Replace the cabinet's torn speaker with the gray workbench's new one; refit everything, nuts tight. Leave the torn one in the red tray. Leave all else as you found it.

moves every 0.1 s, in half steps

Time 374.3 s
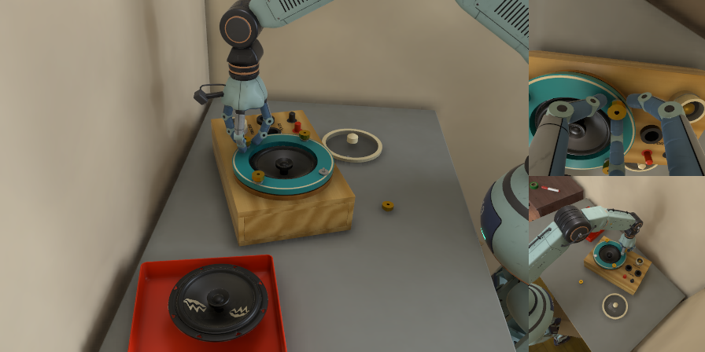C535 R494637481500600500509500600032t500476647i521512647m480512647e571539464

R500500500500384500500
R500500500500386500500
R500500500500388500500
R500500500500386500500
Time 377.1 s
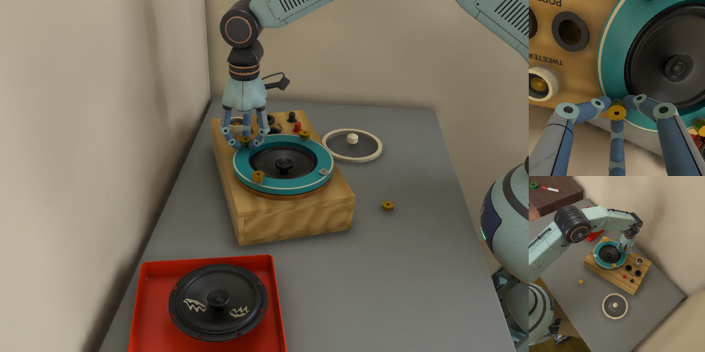C535 R494637481500600500482500402019t500483647i516508646m485509647e571539464

R500500500500614500500t500510496
R500500500500614500500i489496495
R500500500500614500500
R500500500500616500500m511491494
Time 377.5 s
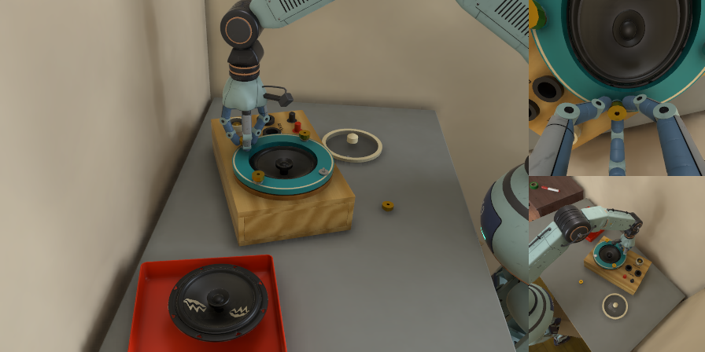C535 R494637481500600500413500451019t500483647i515508646m485510647e571539464

R500500500500614500500
R500500500500614500500
R500500500500614500500
R500500500500614500500
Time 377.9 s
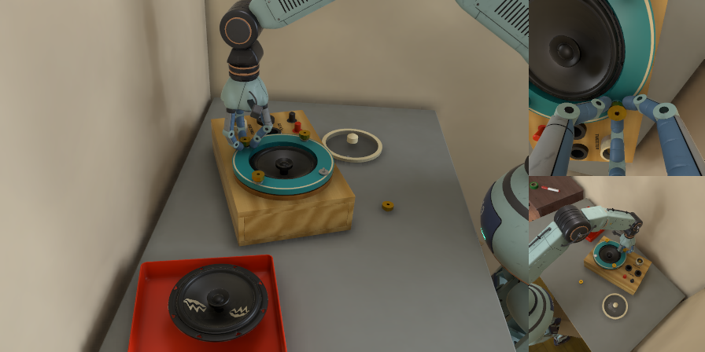C535 R494637481500600500406500534019t500483647i515508646m485509647e571539464

R500500500500614500500
R500500500500614500500i488496495
R500500502500614500500
R500500502500614502500
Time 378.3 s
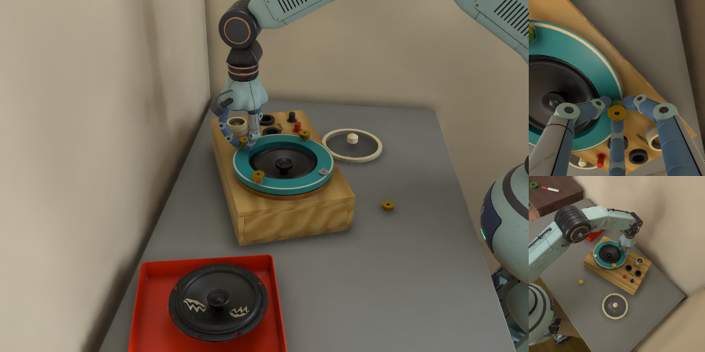C535 R494637481500600500466500594019t500483647i515509646m485509647e571539464

R500500500500616502500
R502500500500616500500
R502500500500612500500
R502500500500614500500
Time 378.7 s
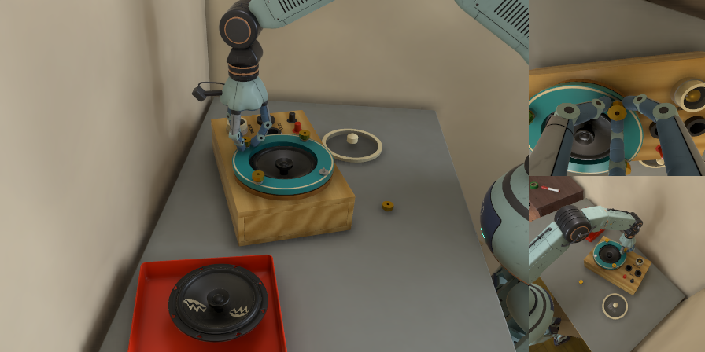C535 R494637481500600500549500587019t500483647i515509647m485509647e571539464

R502500500500614500500i487497494m510490493
R502500500500616500500
R502500500500614500500
R502500500500606500500
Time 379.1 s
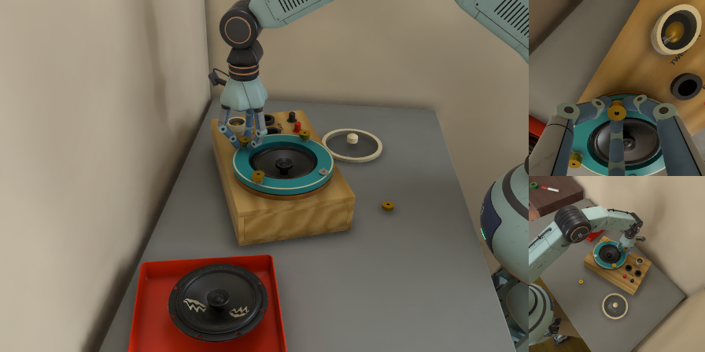C535 R494637481500600500598500519019t500483647i515509646m485508646e571539464

R502500498500568500500
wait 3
Rt500505498i494498497m506496497
Rt500501500i499500500m501500500
Rt500498500i502501500m498501500
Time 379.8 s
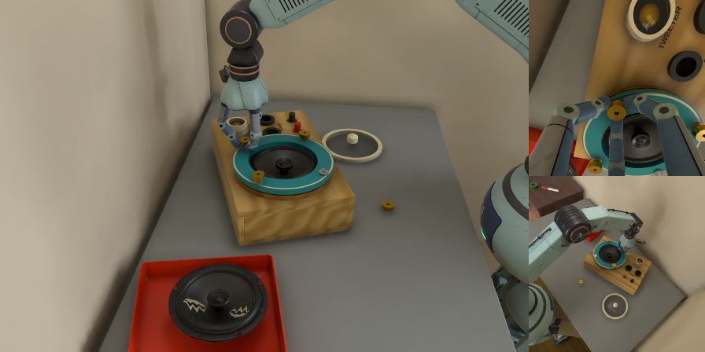C535 R494637481500600500600500499021t500482648i516509647m484509647e571539464

R500498498500496500500t500496500i503502500m496502500
R502482498500490500500t500493499i505504500m494503500
R506466498500480500500i505504500m496503500
R530462493500456500500t500497499i503502500
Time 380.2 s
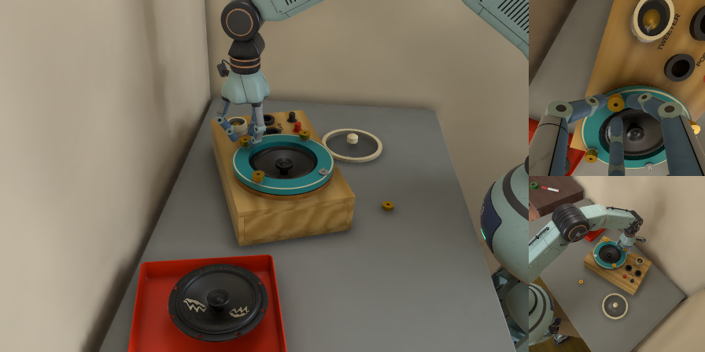C535 R496632481500600500599500512033t500475647i521513646m479512646e573537464

R560466488500430500500i501500500
R586472482500408500500t500501500
R601480477500394498500
R609486475500388498500
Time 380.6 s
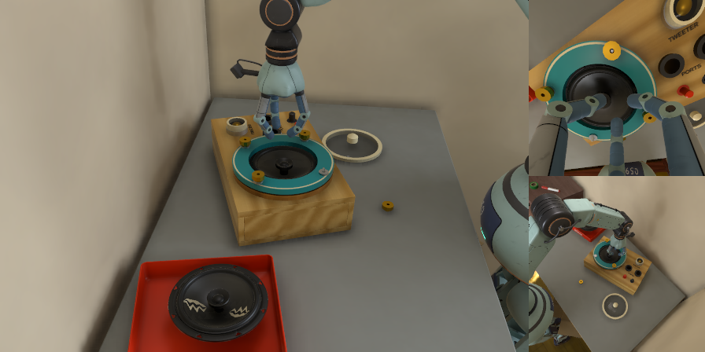C535 R515627477500600500567500574033t500475647i521512646m479512646e586522461

R609490475500386498500
R609494475500386498500
R607500477500388498500
R609508477500386498500
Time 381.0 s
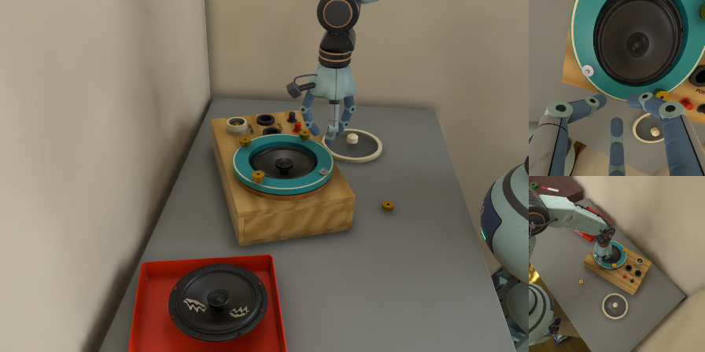C535 R539627471499600500487499599033t500476647i521512646m479512646e603510457

R605516477500388498500
R599534477500388498500
R590554480500388498500
R578572482500388498500
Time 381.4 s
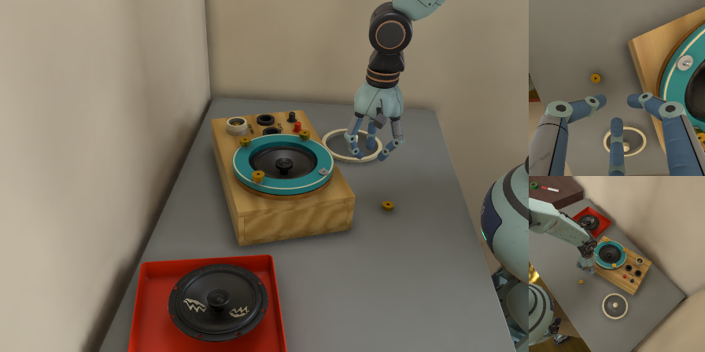C535 R561636466499600501416499555033t500476647i521512646m479512646e612505455

R566586484500388498500
R550592489500392498500
R536590493500398498500
R518570496500424500500
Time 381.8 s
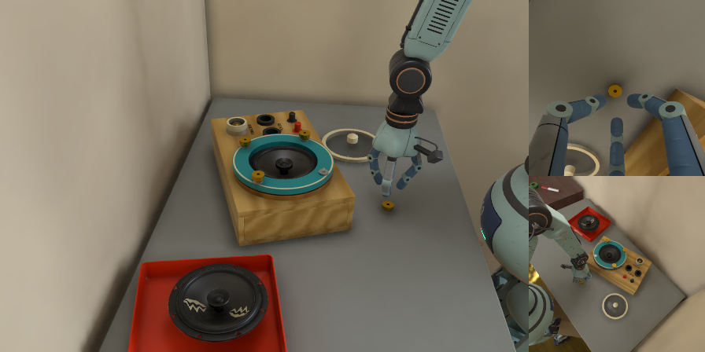C535 R570656464500600500402500480033t500476647i521512646m479512646e601511457

R508548498500450500500
R504522500500476500500
hold
hold
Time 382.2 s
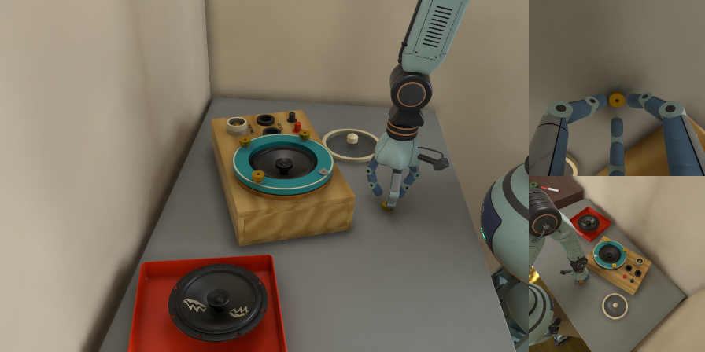C535 R571660464500600500407500465033t500476647i521512646m479512646e595515459

hold
R498512500
R500526500
R500530500
